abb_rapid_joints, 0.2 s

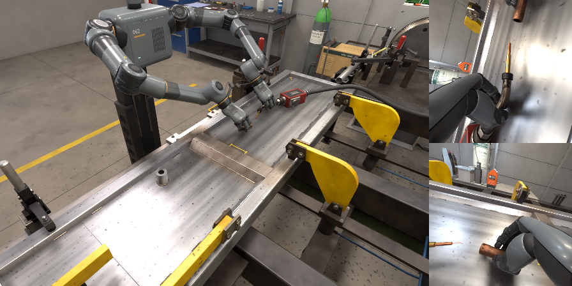R joints 70 30 -95 89 22 -53 127, 626 89 130, 13 38 -92, 98 -22 4, 12, tips 17 31 123, 25 59 124, 6 61 125, -14 43 56. L joints 53 75 -70 93 -135 43 -160, 605 332 117, 13 45 -88, -92 40 7, 2, tips 17 -35 123, 24 -52 124, 6 -56 124, -14 -58 120. Torso joints 851. Camera 1117 -732 787, -49 60 -63, 77 64 1
T_ROB_R: MoveAbsJ [70.5,29.6,-95.2,88.6,22.2,-53.3,126.6], vmax, fine, tool0;
T_ROB_R: g_MoveTo 12.2;
T_ROB_R: Set_thumb [16.6,31.3,123.4];
T_ROB_R: Set_index [24.6,59.0,124.2];
T_ROB_R: Set_middle [5.6,60.9,124.9];
T_ROB_R: Set_ring [-13.5,42.7,56.4];
T_ROB_L: MoveAbsJ [52.8,74.5,-70.4,93.1,-134.6,42.7,-160.0], vmax, fine, tool0;
T_ROB_L: g_MoveTo 2.3;
T_ROB_L: Set_thumb [17.2,-35.5,123.1];
T_ROB_L: Set_index [23.9,-52.0,123.7];
T_ROB_L: Set_middle [5.6,-56.5,124.4];
T_ROB_L: Set_ring [-13.6,-58.5,120.4];
Set_torso [850.6];

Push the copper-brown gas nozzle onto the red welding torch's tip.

T_ROB_R: MoveAbsJ [71.8,30.2,-95.8,85.9,26.0,-43.1,118.1], vmax, fine, tool0;
T_ROB_R: g_MoveTo 0.2;
T_ROB_R: Set_thumb [17.8,48.8,117.3];
T_ROB_R: Set_index [23.6,51.3,121.4];
T_ROB_R: Set_middle [5.6,50.8,120.7];
T_ROB_R: Set_ring [-13.4,42.7,56.3];
T_ROB_L: MoveAbsJ [52.9,74.7,-70.2,93.7,-135.0,43.5,-159.3], vmax, fine, tool0;
T_ROB_L: g_MoveTo 0.0;
T_ROB_L: Set_thumb [18.2,-51.6,117.3];
T_ROB_L: Set_index [24.0,-50.2,123.0];
T_ROB_L: Set_middle [5.6,-44.9,118.6];
T_ROB_L: Set_ring [-13.6,-53.5,118.5];
